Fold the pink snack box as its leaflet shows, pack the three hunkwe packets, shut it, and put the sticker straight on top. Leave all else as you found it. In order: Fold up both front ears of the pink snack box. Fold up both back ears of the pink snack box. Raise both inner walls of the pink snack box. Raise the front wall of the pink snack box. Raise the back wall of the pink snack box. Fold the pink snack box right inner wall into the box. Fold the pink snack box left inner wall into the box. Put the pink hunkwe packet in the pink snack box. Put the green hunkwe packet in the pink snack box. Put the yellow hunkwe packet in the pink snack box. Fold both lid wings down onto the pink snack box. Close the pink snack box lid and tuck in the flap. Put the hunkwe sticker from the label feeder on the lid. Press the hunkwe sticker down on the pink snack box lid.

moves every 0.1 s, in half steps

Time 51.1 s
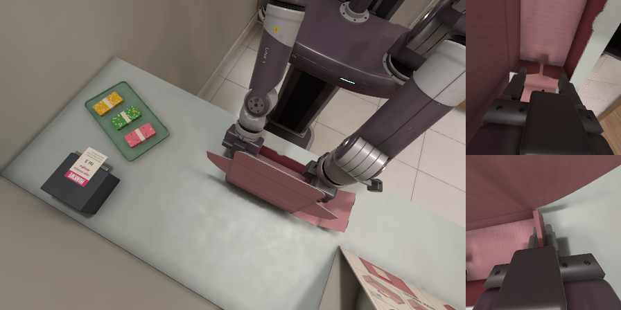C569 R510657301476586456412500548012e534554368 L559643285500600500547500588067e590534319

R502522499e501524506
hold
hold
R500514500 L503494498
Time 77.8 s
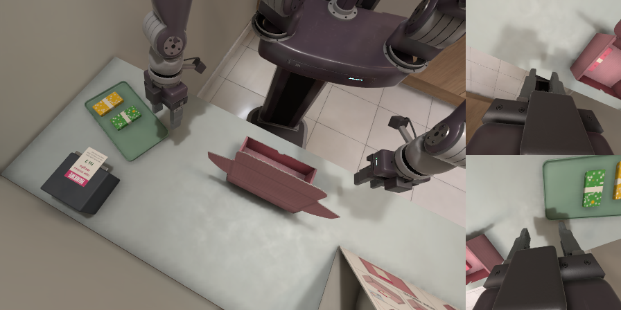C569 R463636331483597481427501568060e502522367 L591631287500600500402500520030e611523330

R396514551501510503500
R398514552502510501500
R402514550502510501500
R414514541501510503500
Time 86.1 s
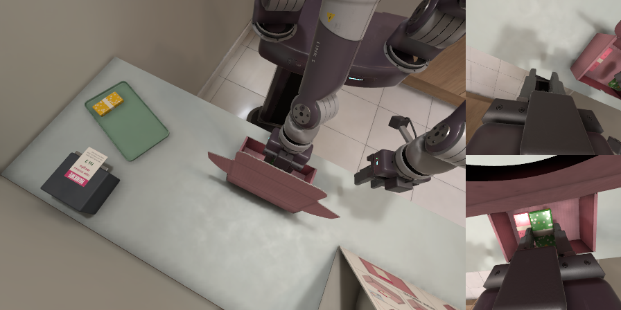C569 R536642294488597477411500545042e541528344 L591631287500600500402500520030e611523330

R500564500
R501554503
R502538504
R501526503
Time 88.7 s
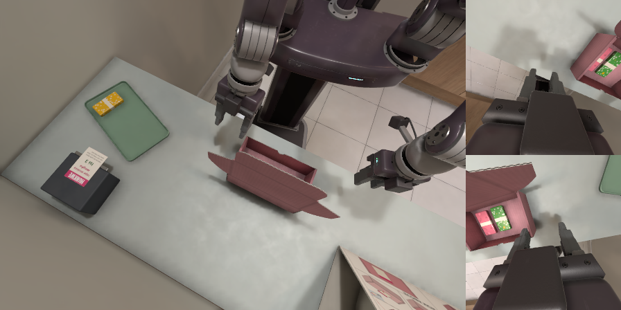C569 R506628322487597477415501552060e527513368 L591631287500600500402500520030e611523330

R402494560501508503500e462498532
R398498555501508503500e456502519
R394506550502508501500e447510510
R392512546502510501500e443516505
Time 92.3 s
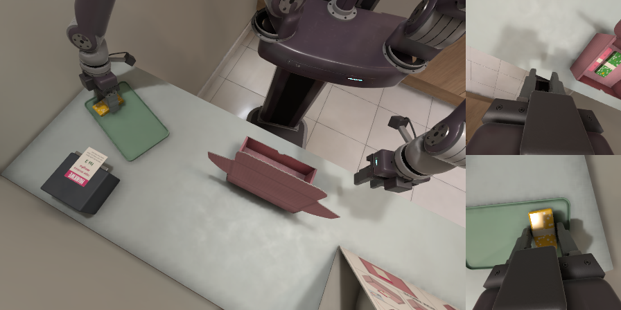C569 R413657353482597481428500569054e470552377 L591631287500600500402500520030e611523330

hold
R502496501500500500497
hold
R504498501500500500497
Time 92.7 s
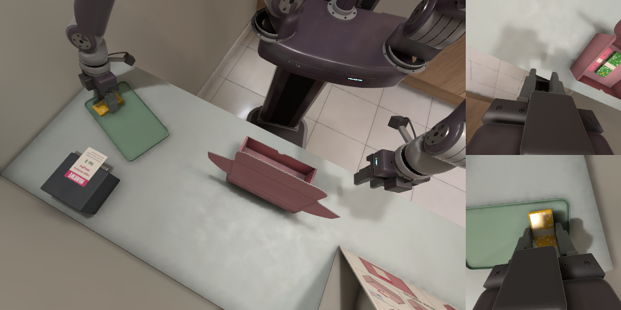C569 R413657353482597481428500569048e470552377 L591631287500600500402500520030e611523330

hold
R503498502500500500497
hold
R502498501500500500497
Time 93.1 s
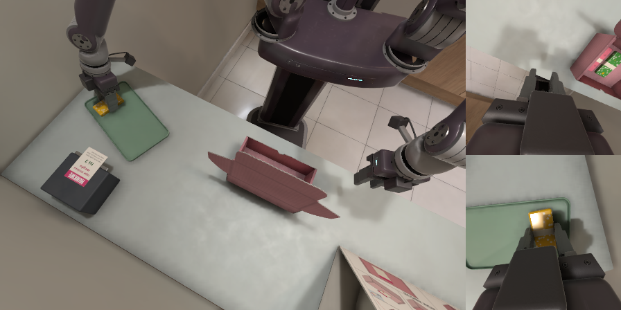C569 R413657353482597481428500569043e470552377 L591631287500600500402500520030e611523330

R502498501500500500497
R502498501500500500497
R502498501500500500497
hold
R502498501500500500497
hold
R505486503
R509464508
R511440512
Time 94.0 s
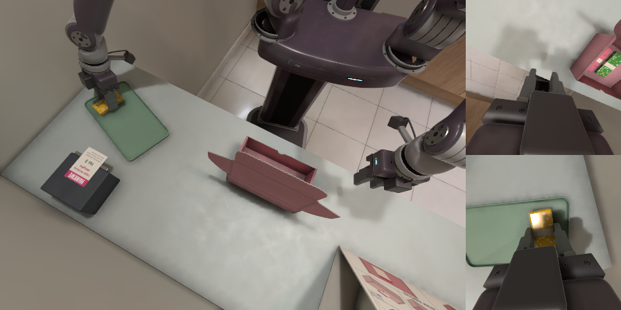C569 R414654353483597481428500569043e471549378 L591631287500600500402500520030e611523330

R516422516
R536424507500498500497
R565438489500496500500
R589460471500494500500
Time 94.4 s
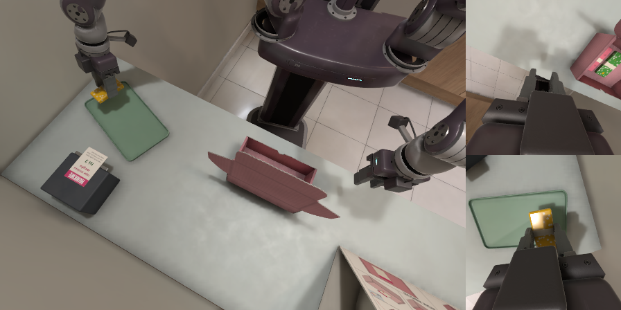C569 R421640354482597481427500568043e480537379 L591631287500600500402500520030e611523330

R602478460500492500500
R607488456500492500500
R608490454498492499500
R608492454499492497500
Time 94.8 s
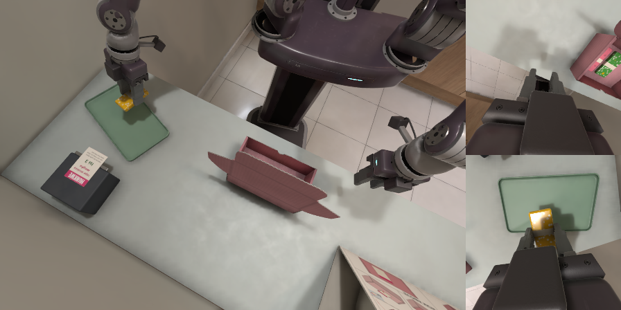C569 R442637345482596480424499564043e492528375 L591631287500600500402500520030e611523330

R608492454499492497500
R609492453498490499500
R609492453498492499500
R608490454500492500500
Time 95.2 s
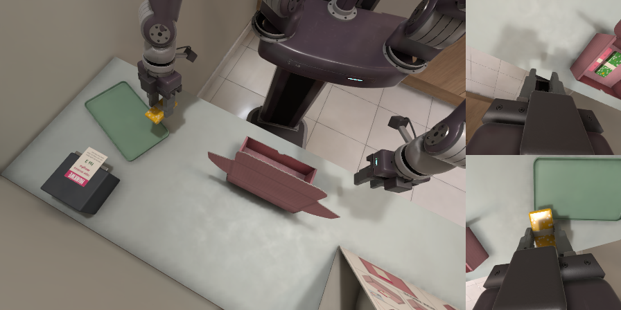C569 R464636336484596479420500560043e503522370 L591631287500600500402500520030e611523330

R609490453501492498500
R607490451499490497500
R607490451498490499500
R609490453498492499500e554486474
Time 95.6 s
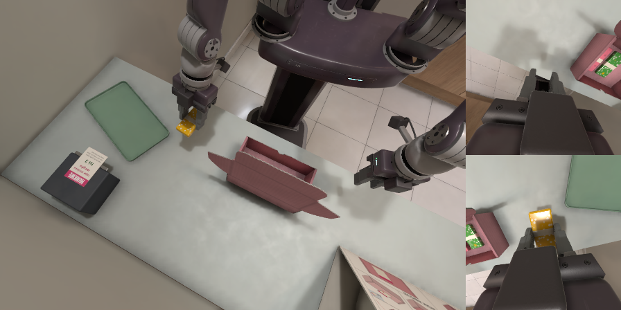C569 R485635326485597479417499555043e515519366 L591631287500600500402500520030e611523330

R612490452499492497500e556490475
R613492450499490497500e556496477
R613496450498488499500e555502479
R608498447498490499500e551508474
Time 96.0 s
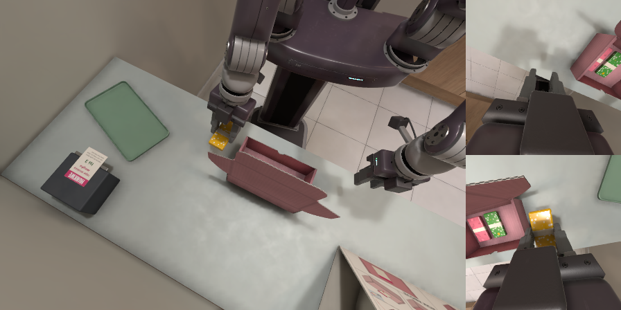C569 R507633316486597478413499550043e526517362 L591631287500600500402500520030e611523330

R601502443498492499500e547510469
R582506442e538516465
R556510446499496497500e524518463
R530510462e511516469
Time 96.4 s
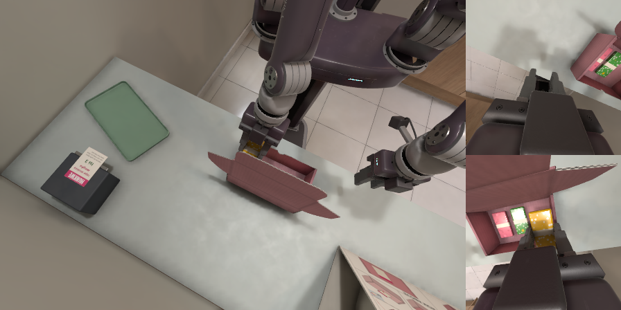C569 R523634305487597478411499547043e534520355 L591631287500600500402500520030e611523330

R512506482e504508483
R505500496498498499500e501502496
R502498501e500500500
Re500500500
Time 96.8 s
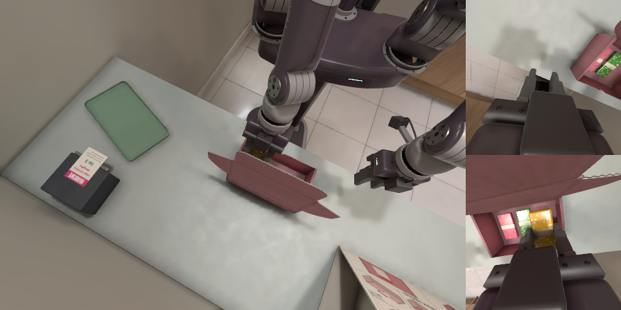C569 R524635302488597477411500545043e535521353 L591631287500600500402500520030e611523330

R500498500498500499500
hold
R498510499500500500496
R496530495
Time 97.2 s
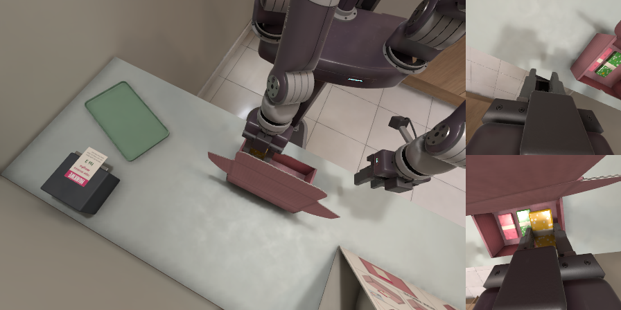C569 R524635302488597477411500545043e534522353 L591631287500600500402500520030e611523330

R496550492
R498566496
R500568500
R501560503
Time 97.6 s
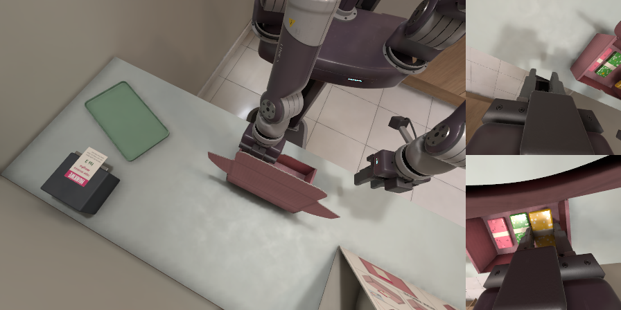C569 R523648300488597477411500545042e533531345 L591631287500600500402500520030e611523330

R501544503
R501530503
R502522501
R502520501
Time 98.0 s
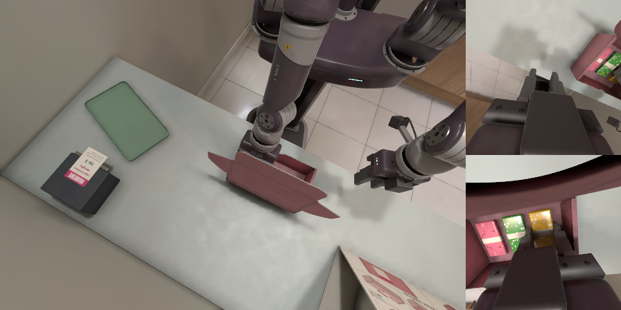C569 R523656300488597477411500545042e533538344 L591631287500600500402500520030e611523330

R501516503500500500510
R501506503500500500507
hold
hold
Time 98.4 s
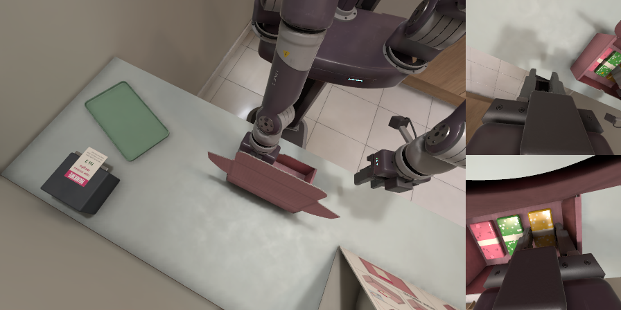C569 R523658300488597477411500545049e533540343 L591631287500600500402500520030e611523330

hold
hold
R499482502
R499464502
R501450503
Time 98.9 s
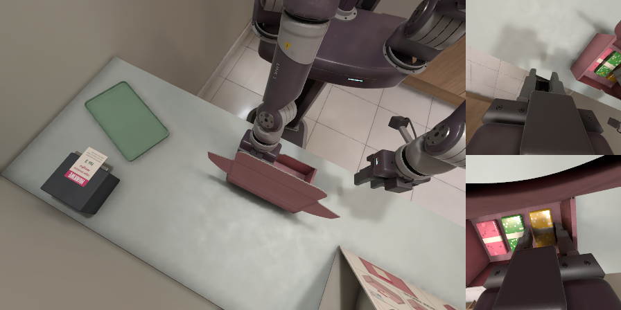C569 R523655300488597477411500545049e533537344 L591631287500600500402500520030e611523330

R502442504
R502434504
R502430504
R501440506
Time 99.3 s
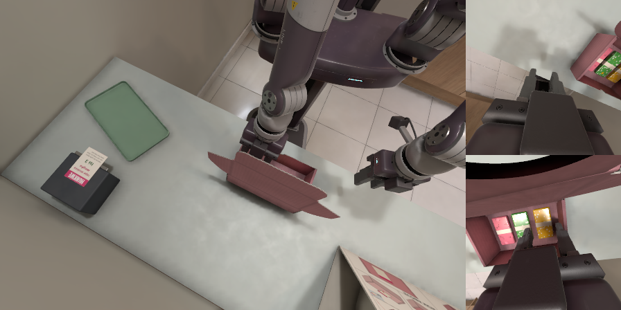C569 R523640301488597477411500545049e534526348 L591631287500600500402500520030e611523330

R502454504
R502474504
hold
hold
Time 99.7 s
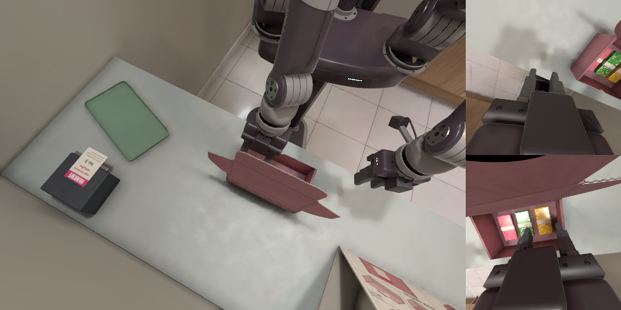C569 R524636301488597477411500545049e534522352 L591631287500600500402500520030e611523330

hold
B499500496
B497501482
B495501464
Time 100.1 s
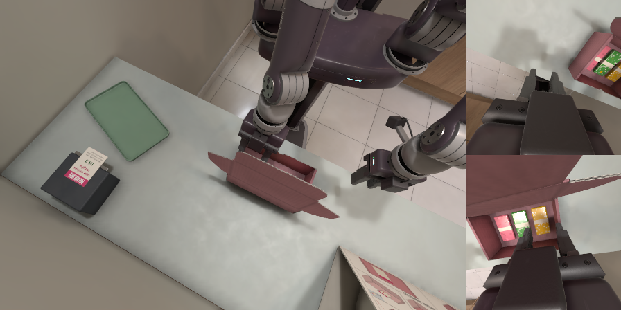C569 R521636304487597478412500548049e533522353 L588631288500600500403500524030e610523330

B493502448
B491502439
B491502437
B492502444
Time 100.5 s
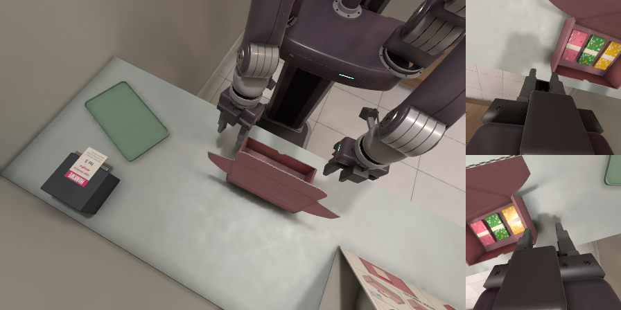C569 R507636320484597480422500562049e528522366 L570631293500600500408500540030e600523331

B494502458
B497501477
hold
hold
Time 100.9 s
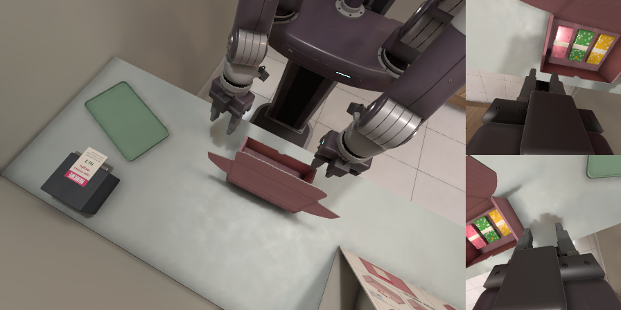C569 R503636326483597481426500567049e526522372 L564631295500600500411500545030e595523331

hold
hold
hold
E510500
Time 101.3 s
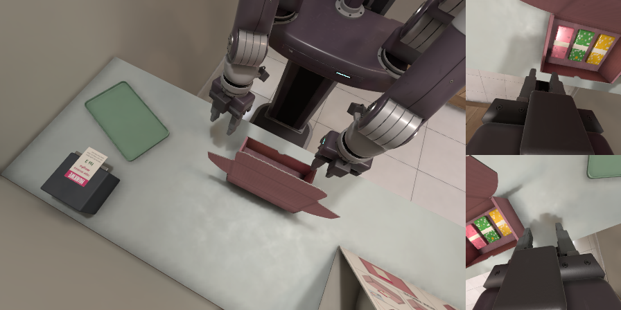C569 R503636326483597481426500567049e526522372 L565631295500600500411500545030e595523331

E535501
E569502
E602503
E623503
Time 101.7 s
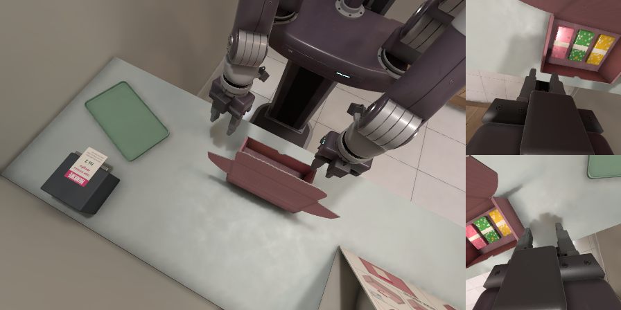C569 R503636326483597481426500567049e526522372 L565631295500600500411500545030e595523331

E628503
E614503
E584502
hold
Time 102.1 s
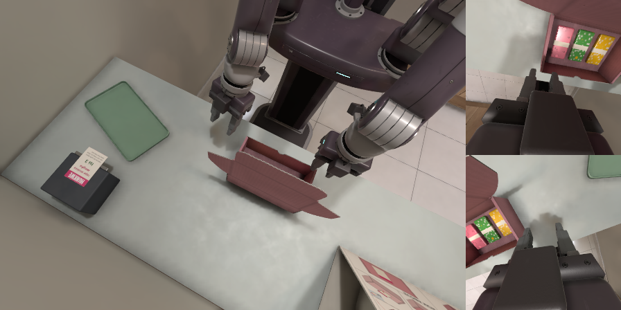C569 R503636326483597481426500567049e526522372 L565631295500600500411500545030e595523331

hold
hold
hold
hold
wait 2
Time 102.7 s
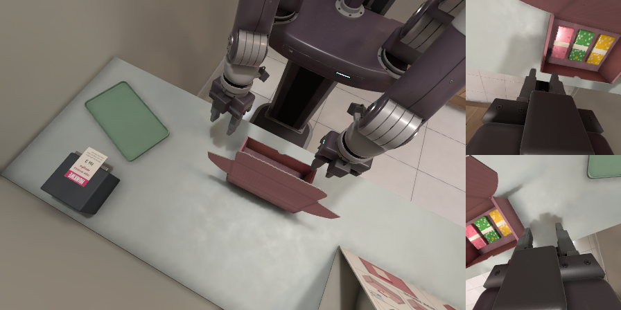C569 R503636326483597481426500567049e526522372 L565631295500600500411500545030e595523331

R510500493496492491460 L505486487498500505470
R519500484490482485460 L509474473497502508500
R523500478487478482462 L515460457497502512500
R522498476486478480500 L519450444495502518500
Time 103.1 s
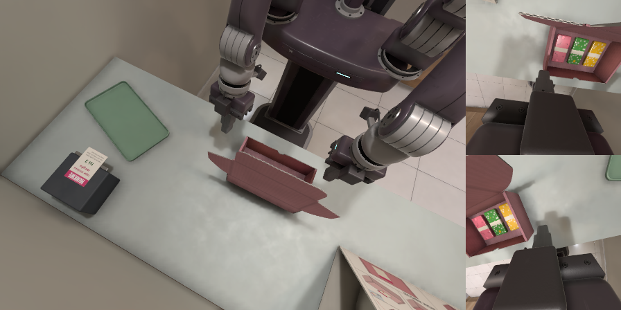C569 R507636322496596473419512558000e524522372 L566625288493600499411494546000e599521331

R525498474485476478500 L522442431494502523500
R526496472482474477500 L520440423494502523500
R528498471481474476500 L520448417494502523500
R528498471483474475500 L514468411493504526500
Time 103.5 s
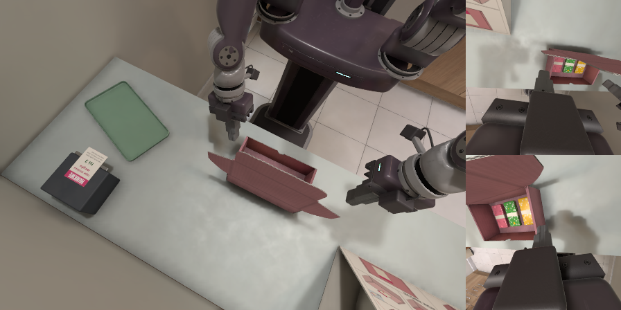C569 R512636316517592463414532540000e521525372 L570614271476597495414481548000e607520328

R522496476486478480500 L508498416493504526500
L501534433494502523500
L498542459494500516500
R502498504 L499524485495500509500
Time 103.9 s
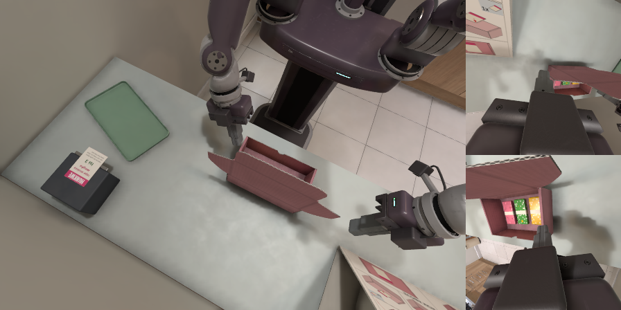C569 R514636313525588461414539532000e518528371 L570620259462592492419470550000e610527318

L500506500
hold
hold
hold
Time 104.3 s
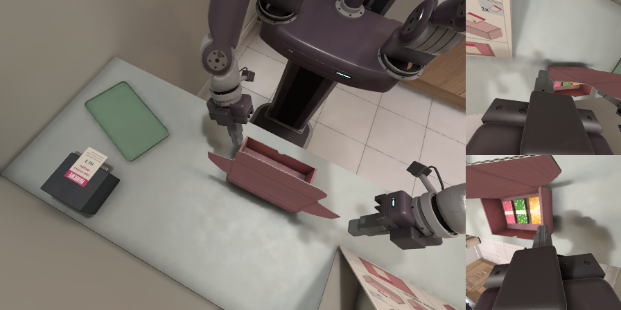C569 R514636314525588461414539532000e518528371 L570620259461592492419470550000e610527318

hold
R499500503 L497498504
hold
hold
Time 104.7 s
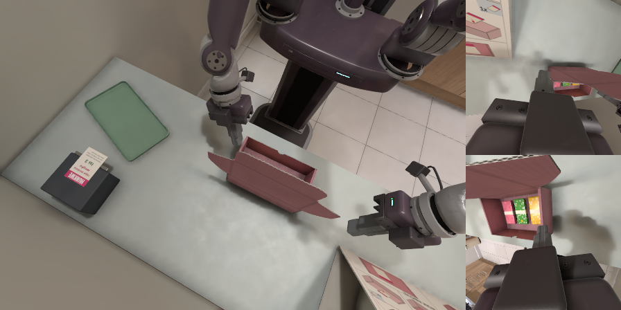C569 R514636314525588461414539532000e518528371 L570620259461592492419470550000e610527318

hold
R504510498 L481506498
R505522493 L464514500
R505524493 L463516516
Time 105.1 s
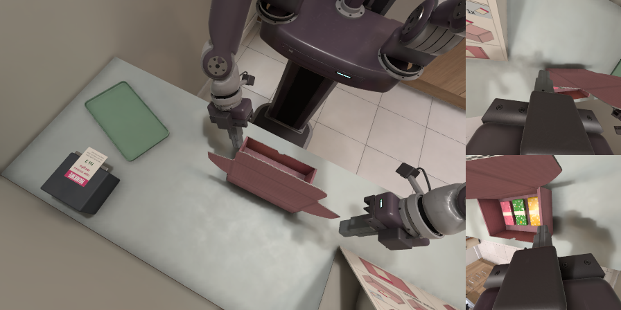C569 R515639313525588461414539532000e518530370 L565622259461592492419470550000e608529317

R505520496 L475510539
R504516500 L490504561
R504514503 L498500570
R501510502 L493500568
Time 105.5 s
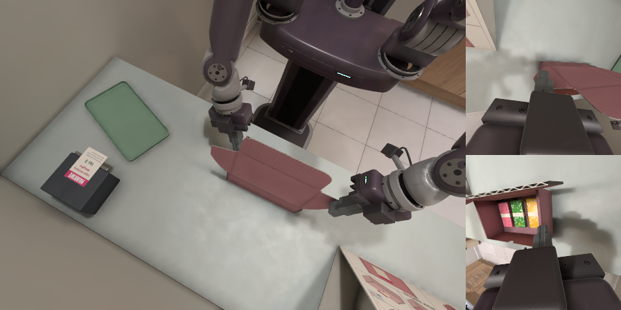C569 R515642312525588460414539532000e517532368 L563623271461592491419471550000e606525322

L478500560
L467502547
L468500531
L493498504
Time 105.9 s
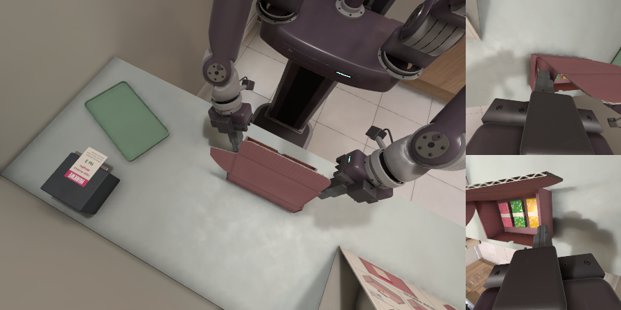C569 R515642312526588460414540532000e517532367 L558624279462592491419471550000e604522327

R499506503 L523498482
R493490508 L546506484504500503500
R480470514 L552516501503500505500
R460446517502500504500 L539532534504502509500
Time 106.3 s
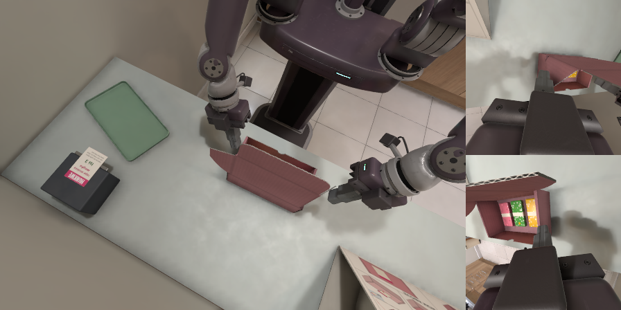C569 R513639313526588461414539532000e517531369 L565625276460591493419468550000e607523325

R442432517504502507500 L518548560505504511500
R428430504504502509500 L494554561504504509500
R426434485505504511500 L480550545504502507500
R432446462505504511500 L477542525502502504500
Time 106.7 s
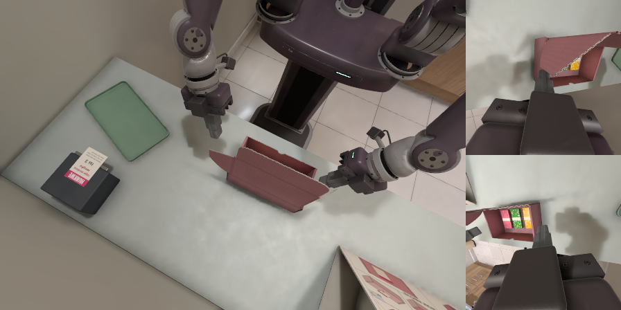C569 R498624312519591463412533535000e515524375 L565637288453588497423461550000e606525322

R443460448504502509500 L484536512
R460480441 L493530504
R472496442 L498522501
R490506447 L501512502
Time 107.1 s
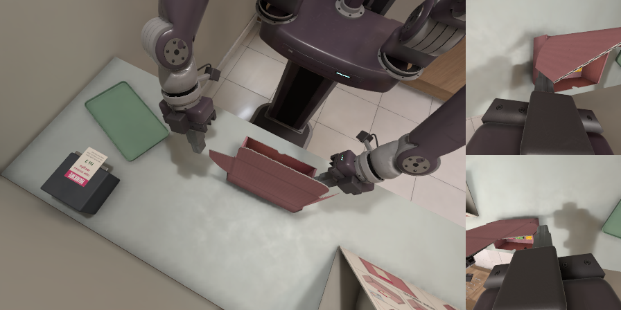C569 R490621300517592465411530535000e512528370 L563642288453588497423461551000e604529319

R507510454 L502508504
R529510481
R543508510
R551502531
